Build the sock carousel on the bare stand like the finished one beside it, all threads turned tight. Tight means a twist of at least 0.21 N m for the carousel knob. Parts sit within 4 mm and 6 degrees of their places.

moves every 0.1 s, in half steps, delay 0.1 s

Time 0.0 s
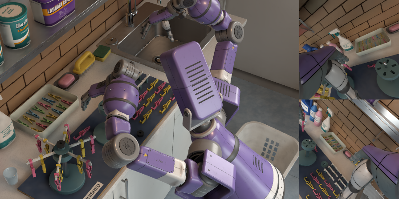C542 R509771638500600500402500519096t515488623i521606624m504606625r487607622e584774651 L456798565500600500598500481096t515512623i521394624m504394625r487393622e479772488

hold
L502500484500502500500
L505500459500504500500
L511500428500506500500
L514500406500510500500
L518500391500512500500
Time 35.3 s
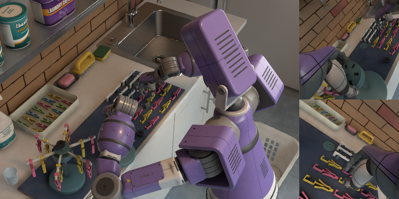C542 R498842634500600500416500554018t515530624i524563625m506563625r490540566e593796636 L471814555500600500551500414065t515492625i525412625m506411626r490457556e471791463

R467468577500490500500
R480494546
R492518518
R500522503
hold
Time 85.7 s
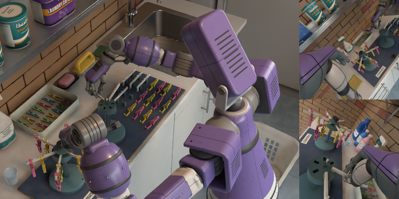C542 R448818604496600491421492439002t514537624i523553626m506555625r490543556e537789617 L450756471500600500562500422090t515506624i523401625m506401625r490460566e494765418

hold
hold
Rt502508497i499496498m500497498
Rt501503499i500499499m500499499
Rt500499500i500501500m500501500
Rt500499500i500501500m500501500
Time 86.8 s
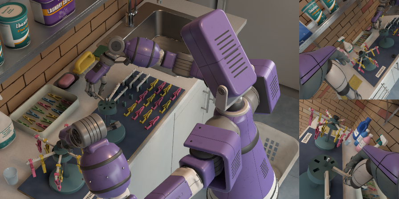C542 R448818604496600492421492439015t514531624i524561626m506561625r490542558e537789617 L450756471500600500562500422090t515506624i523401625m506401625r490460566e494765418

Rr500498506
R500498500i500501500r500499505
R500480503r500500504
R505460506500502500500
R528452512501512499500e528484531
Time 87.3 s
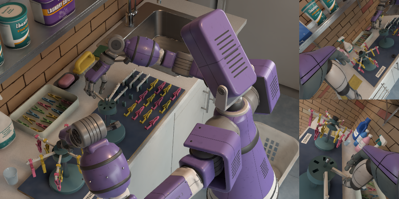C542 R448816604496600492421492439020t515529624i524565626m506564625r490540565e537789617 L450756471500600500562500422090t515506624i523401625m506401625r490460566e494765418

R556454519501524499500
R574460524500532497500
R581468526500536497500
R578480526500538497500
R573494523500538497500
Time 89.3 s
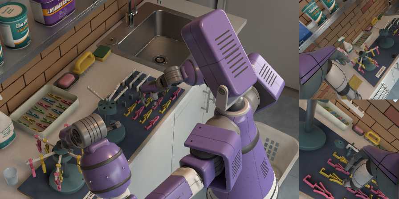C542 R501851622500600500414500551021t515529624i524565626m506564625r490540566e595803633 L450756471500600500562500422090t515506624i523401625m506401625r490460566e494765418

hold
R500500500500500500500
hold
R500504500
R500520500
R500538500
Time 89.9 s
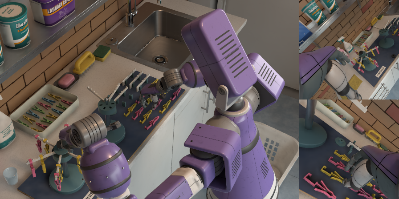C542 R501854622500600500414500551021t515529624i524565626m506564625r490540566e595804633 L450756471500600500562500422090t515506624i523401625m506401625r490460566e494765418

R500544500
R500538500
R499522499
R500508500
R500500500
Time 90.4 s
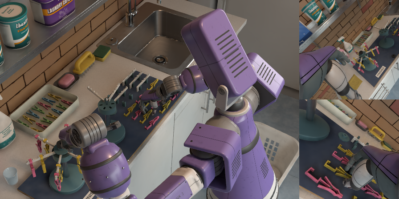C542 R501861622500600500414500551021t515529624i524565626m506564625r490540566e595807631 L450756471500600500562500422090t515506624i523401625m506401625r490460566e494765418

hold
Rt500503500i500496500m500498500
Rt500505500i500494500m500495500
Ri500494500
Rt500504500i500493499m500495500
Rt500504500i500493499m500495500
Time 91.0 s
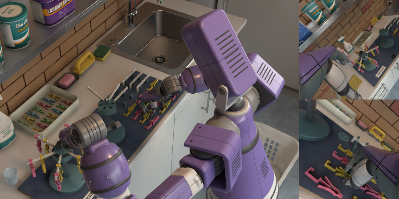C542 R501861622500600500414500551011t515533624i524559626m506559625r490540566e595807631 L450756471500600500562500422090t515506624i523401625m506401625r490460566e494765418

Rt500499500i500495500m500495500
Rt501503499i499499499m500499499
Rt501510497i499497498m500498498r500500498
Rt502516495i498496497m500497497r500500497
Rt502515495i499494498m500495498
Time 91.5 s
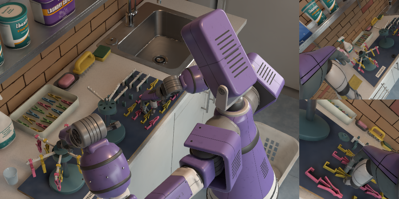C542 R501861622500600500414500551008t515535624i524557625m506558625r490540564e595807631 L450756471500600500562500422090t515506624i523401625m506401625r490460566e494765418

R500498500i498493498m500494498r500500497
R500484500t501512496m499493497r500500497
R500468500i498492497
R500458500r500501497
R500458500
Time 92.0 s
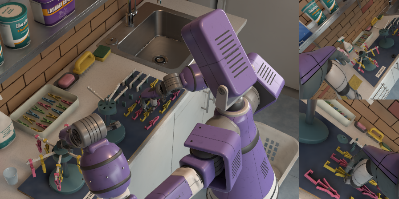C542 R501856622500600500414500551007t515535624i523557625m506557625r490540560e595805632 L450756471500600500562500422090t515506624i523401625m506401625r490460566e494765418

R500464500
R500472500r500501497
R500486500
hold
hold
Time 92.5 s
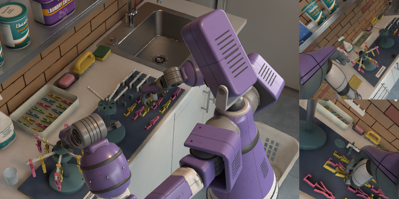C542 R501850622500600500414500551007t515535624i523557625m506557625r490542556e595803633 L450756471500600500562500422090t515506624i523401625m506401625r490460566e494765418

R493496501484500506500
R486490502471498513500
R483486505464498517500
R483488502465498518500
R483488502464500517500
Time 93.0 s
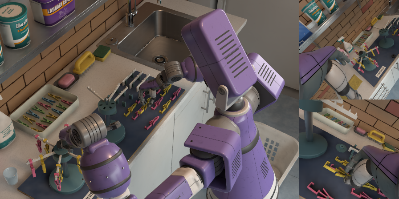C542 R498848622491598481413502550007t515535624i523557625m506557625r490542556e597801634 L450756471500600500562500422090t515506624i523401625m506401625r490460566e494765418

R483488502464498517500e513488505
R481488503464498517500
R481488503465498518500
R481488503462500518500
R483490502462500518500
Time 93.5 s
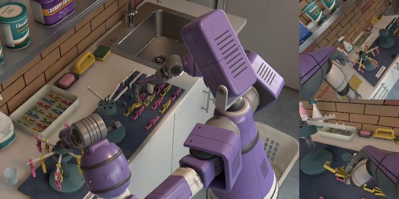C542 R492844621476582448412504547007t515535624i523557625m506557625r490542556e600800634 L450756471500600500562500422090t515506624i523401625m506401625r490460566e494765418

R482492501464498517500
R480490502465498518500
R482492501464498517500
R480492499464498517500
R482492498464498517500
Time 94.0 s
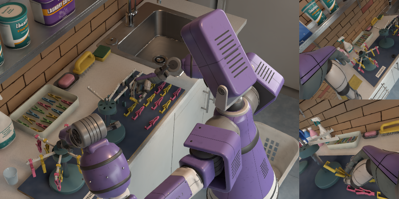C542 R487841621466557425410506544007t515535624i523557625m506557625r490542556e598807631 L450756471500600500562500422090t515506624i523401625m506401625r490460566e494765418

R482492498464500517500
R480492499464500517500
R480492499464498517500
R480492499465498518500
R479492498465498518500t500512496r500501500
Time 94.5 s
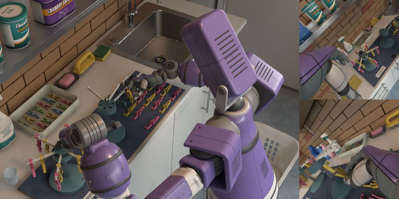C542 R482837620461524411409505541007t515535624i523557625m506557625r490542556e590819623 L450756471500600500562500422090t515506624i523401625m506401625r490460566e494765418

R478492493464498517500
R474492489465498516500
R464492473473500512500
R459490459484500506500
R464492457493500504500
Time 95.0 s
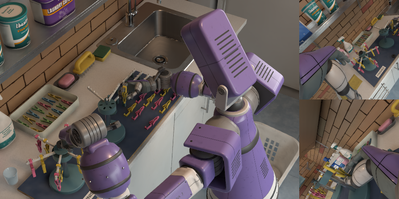C542 R474834615461496408408505539007t514535624i523556625m506557625r490543556e580826615 L450756471500600500562500422090t515506624i523401625m506401625r490460566e494765418

R473494465
R485498481e494498500
hold
hold
hold
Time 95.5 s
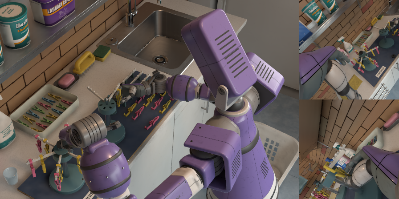C542 R470833610461494408408504539007t514535624i523556625m506557625r490543556e578826614 L450756471500600500562500422090t515506624i523401625m506401625r490460566e494765418

R491502502
R483502508500498497500
R477500510499496496500
R478502509497496497500
R487508504
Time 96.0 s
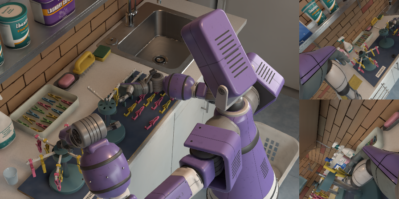C542 R466833612463494407407506537007t514535624i523556625m506557625r490543556e572825614 L450756471500600500562500422090t515506624i523401625m506401625r490460566e494765418

R494514500
R499510501
hold
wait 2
Rt501506498i500497499m500497499
R500502500t500499500i500499500m500499500
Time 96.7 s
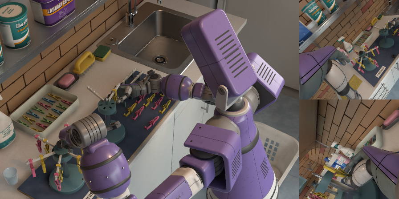C542 R465835612463494407407506537007t514535624i523556625m506557625r490543556e570825614 L450756471500600500562500422090t515506624i523401625m506401625r490460566e494765418

R500504500i500501500m500501500
Rt500499500i500502500m500502500
R500502500t500499500i500503500m500503500
R503502503t500498500i500503500m500503500
R508504517t500497500i500503500m500503500
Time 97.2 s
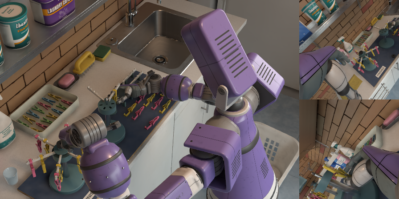C542 R465836612463494407407506537012t514533624i523559625m506560625r490543556e570825613 L450756471500600500562500422090t515506624i523401625m506401625r490460566e494765418

R514504533504500499500t501498500i500504500m500503500r500498504
R520502536514500495500r500497506
R523504528525500488500t501499500r500497507
R523504519530502486500i500501500m500501500r500499506
R522504509533502486500
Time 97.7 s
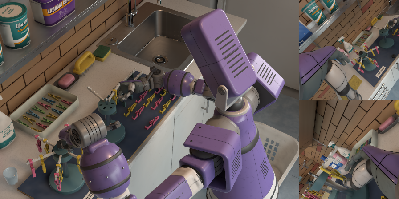C542 R470837619463507407408507538019t515530624i523563625m506564625r490540563e574821619 L450756471500600500562500422090t515506624i523401625m506401625r490460566e494765418

R520504506535502484500
R520502506535502484500
R520502506535502484500r500500501e537462537
R518504505535502484500
R518504505535502484500
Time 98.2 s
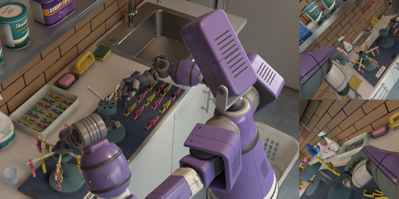C542 R475839621464540415409507542020t515530624i523564625m506564625r490540566e585813627 L450756471500600500562500422090t515506624i523401625m506401625r490460566e494765418

R518502505535502484500
R518504505535500484500
R518504505535500484500
R518504505533502483500
R517504504533502483500
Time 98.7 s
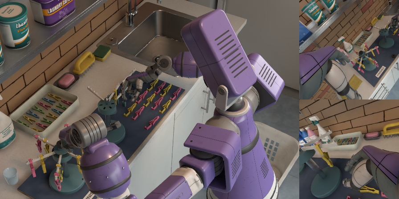C542 R480842623471569433411506545020t515530624i523564625m506564625r490540566e590803633 L450756471500600500562500422090t515506624i523401625m506401625r490460566e494765418

R517506504535502484500
R518506502535500484500
R518506502535500484500
R517506504535502484500
R518506505535502484500
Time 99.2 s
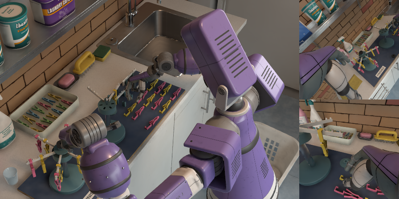C542 R485844624481587455412505547020t515530624i523564625m506564625r490540566e591799635 L450756471500600500562500422090t515506624i523401625m506401625r490460566e494765418

R517508504535502484500
R517508504535502484500
R517510501535500484500
R517512501535500484500
R514518501530502486500e482502498
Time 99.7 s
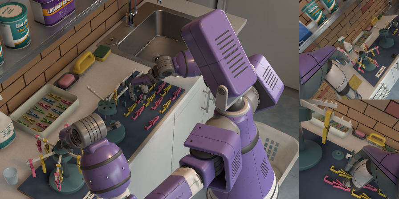C542 R490847627494599488413501550020t515530624i523564625m506564625r490540566e588798635 L450756471500600500562500422090t515506624i523401625m506401625r490460566e494765418

R510526502519502491500
R504530502509500495500
R501524501
R500508500500500500500
hold
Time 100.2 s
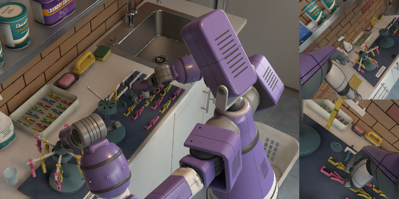C542 R492852628500600500414500551020t515530624i523564625m506564625r490540566e586800635 L450756471500600500562500422090t515506624i523401625m506401625r490460566e494765418

hold
R500522500
R499542499
R499548499
R500536500
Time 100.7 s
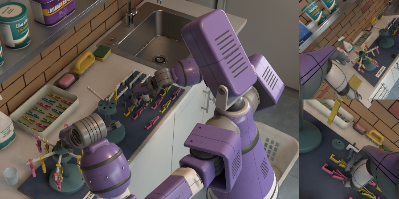C542 R492859627500600500414500551020t515530624i523564625m506564625r490540566e586803633 L450756471500600500562500422090t515506624i523401625m506401625r490460566e494765418

R501520501
R501508499
hold
hold
hold
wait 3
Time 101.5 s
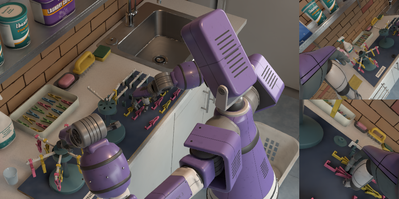C542 R492861627500600500414500551020t515530624i523564625m506564625r490540566e587804633 L450756471500600500562500422090t515506624i523401625m506401625r490460566e494765418

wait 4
Rt500504500i500495500m500495500
hold
Ri500495500m500495500
Rt500503500i500495500m500495500
Rt500503500i500495500m500495500
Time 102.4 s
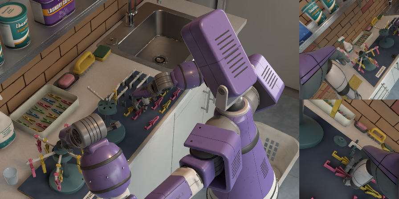C542 R492861627500600500414500551011t515533624i523558626m506559625r490540566e587804633 L450756471500600500562500422090t515506624i523401625m506401625r490460566e494765418

Rt500499500i500494500m500495500
Rt501503499i500498499m500499499
Rt501510497i499497498m500497498r500501498
Rt502517495i499496497m500496497r500500497
Rm500495497
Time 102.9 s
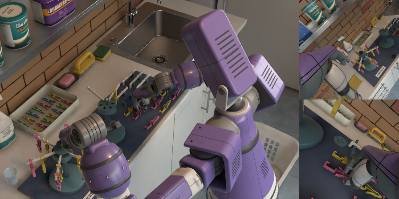C542 R492861627500600500414500551008t515534624i523557625m506557625r490541564e587804633 L450756471500600500562500422090t515506624i523401625m506401625r490460566e494765418

R500492500i499493498m500494497r500500497
R500476500t501513496r500500497
R500462500m499493497
R500456500r500501497
R500460500
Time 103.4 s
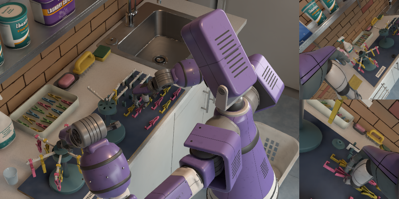C542 R492855627500600500414500551007t515535624i524557626m506557625r490540560e587801634 L450756471500600500562500422090t515506624i523401625m506401625r490460566e494765418

R499466499
R500480500r500501497
hold
hold
hold
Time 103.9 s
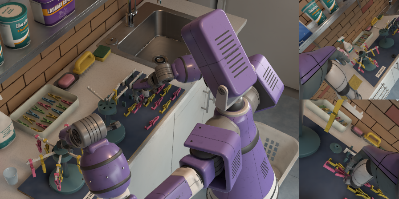C542 R492850627500600500414500551007t515535624i524557626m506557625r490542556e587800635 L450756471500600500562500422090t515506624i523401625m506401625r490460566e494765418

R496496501487498507500
R493492501474498513500
R491488502465498516500
R491488502464498517500
R490488501464498517500e521486505
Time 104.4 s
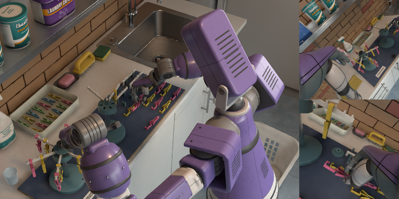C542 R490848627490597478413502549007t515535624i524557626m506557625r490542556e591798636 L450756471500600500562500422090t515506624i523401625m506401625r490460566e494765418

R492490500467498517500
R491488502467498517500
R491490502465498516500
R490490501464498517500
R492492500465498516500
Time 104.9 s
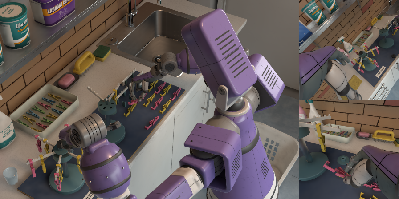C542 R487845626478583450412504546007t515535624i524557626m506557625r490542556e594797636 L450756471500600500562500422090t515506624i523401625m506401625r490460566e494765418

R490490501464498517500
R490492501464498517500
R489492500465498518500
R490492498467498517500
R490492498465498516500
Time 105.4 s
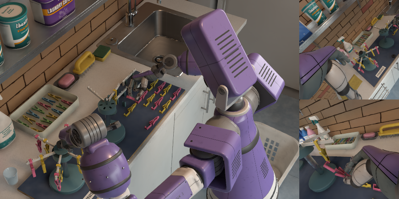C542 R484841625468560427410505544007t515535624i524557626m506557625r490542556e594804633 L450756471500600500562500422090t515506624i523401625m506401625r490460566e494765418

R490492498464498517500
R489492497464498517500
R490494498464498517500
R490492498465496518500
R489494497467496517500
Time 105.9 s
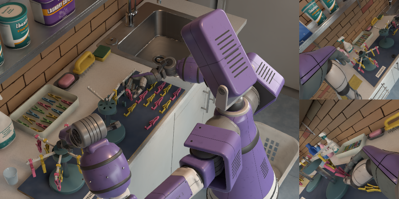C542 R481838624463528412408504540007t515535624i524557626m506557625r490542556e588815626 L450756471500600500562500422090t515506624i523401625m506401625r490460566e494765418

R487494495465498516500
R487494495465498516500i498492497r500501499e466524477
R482492492468498516500
R474490486471498513500
R470492482483498508500e460520471
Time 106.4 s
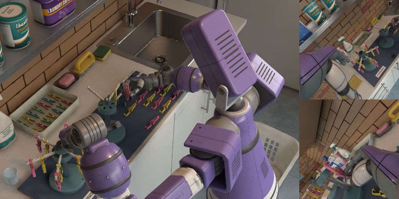C542 R478835623463499407407502537007t515535624i523556626m506557625r490543555e580820621 L450756471500600500562500422090t515506624i523401625m506401625r490460566e494765418

R470494482493500504500
R481498488
hold
hold
hold
R491500502
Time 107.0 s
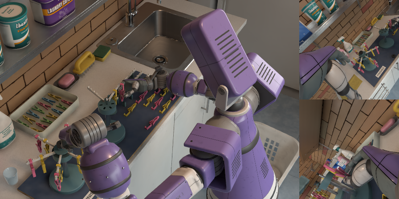C542 R473834620463493407407502537007t515535624i523556626m506557625r490543555e574823617 L450756471500600500562500422090t515506624i523401625m506401625r490460566e494765418

R483500508499498501500
R478500509500498503500
R480502508
R487508504
R494512500
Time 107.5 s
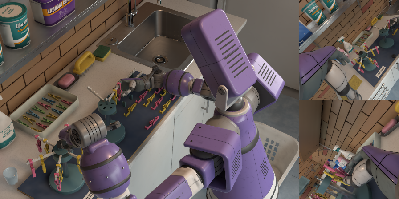C542 R469834621464492407407501536007t515535624i523556626m506557625r490543555e568821616 L450756471500600500562500422090t515506624i523401625m506401625r490460566e494765418

R499512499
hold
hold
Rt501513496m500494498
Rt500510497i499494498m500496498
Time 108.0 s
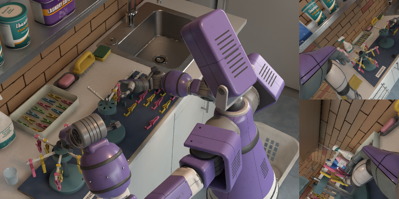C542 R468836621464492407407501536007t515535624i523556626m506557625r490543555e565821616 L450756471500600500562500422090t515506624i523401625m506401625r490460566e494765418

Rt500503499i500498499m500498499
R500502500t500499500i500501500m500500499
R500504500i500502500m500501500
Rt500499500i500502500m500502500
R500502500t500498500i500503500m500503500
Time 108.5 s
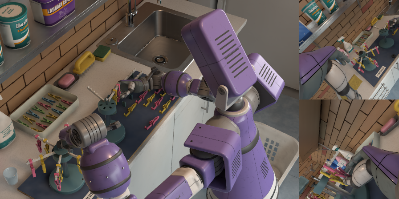C542 R468836621464492407407501536011t515533624i523558626m506558625r490543555e565821615 L450756471500600500562500422090t515506624i523401625m506401625r490460566e494765418

R501502504t500494500i500507500m500507500r500499502
R508504520t500489500i500512500m500512500r500499505
R513502534504498502500i500511500m500511500r500498508
R509492533515494502500r500498507
R501480521527488503500r500499505
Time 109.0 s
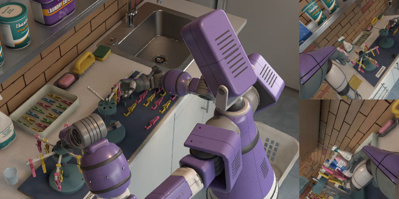C542 R470837626465494407406500535033t514523624i523570626m506571625r490541562e561817617 L450756471500600500562500422090t515506624i523401625m506401625r490460566e494765418

R493474510532486503500
R490472504535486503500r500500502
R489474500537486502500
R489474500538484503500
R489480497535484503500
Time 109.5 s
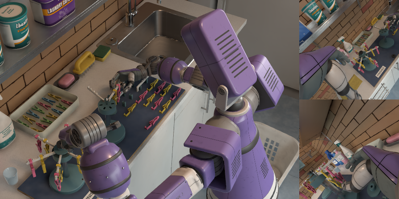C542 R469831628476522405403489522036t514521624i523572626m506572625r490540566e555807621 L450756471500600500562500422090t515506624i523401625m506401625r490460566e494765418

R489484497535486503500
R489490497535486503500
R490494498535486503500
R489500497535486503500
R487506495538486503500
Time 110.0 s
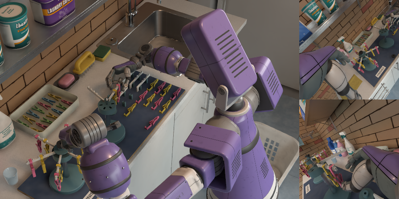C542 R466830627487551415402482504036t514521624i523572626m506572625r490540566e551799623 L450756471500600500562500422090t515506624i523401625m506401625r490460566e494765418

R487510495537486504500
R489512497535484503500
R490516495535486503500
R487518495535486503500
R490520495535486503500
